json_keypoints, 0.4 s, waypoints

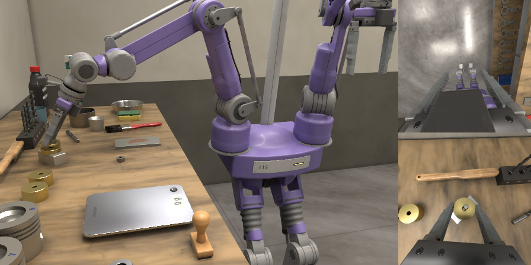R 87 -791 73, -8 -49 -87, -99 17 0, 52. L 414 -8 286, 0 0 -100, 0 -100 0, 80. Camera 1101 -592 383, -93 23 -30, 24 97 0
{"right": {"points": [96.8, -732.2, 176.8, 122.3, -797.5, 73.0, 51.5, -785.4, 72.8]}, "left": {"points": [413.6, -8.5, 405.6, 413.6, -58.5, 285.6, 413.7, 41.5, 285.5]}}

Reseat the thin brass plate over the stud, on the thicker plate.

{"right": {"points": [97.1, -732.0, 165.4, 136.4, -799.6, 61.5, 38.0, -782.7, 61.3]}, "left": {"points": [413.6, -8.2, 405.5, 413.6, -58.2, 285.5, 413.6, 41.8, 285.5]}}
